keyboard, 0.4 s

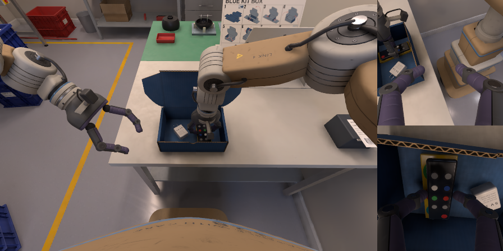R 55 507 334, 0 99 14, -100 1 -7, 40, tips 0 -29 146, 0 29 147. L -150 353 209, 70 67 -25, -34 0 -94, 49, tips 0 33 146, 0 -33 147. Base. Head 0 54. Camera 1340, 0 82 58, 100 0 0

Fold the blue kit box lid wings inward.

R> d1 r3 z6 thumb 0 -2 0 index 0 2 0
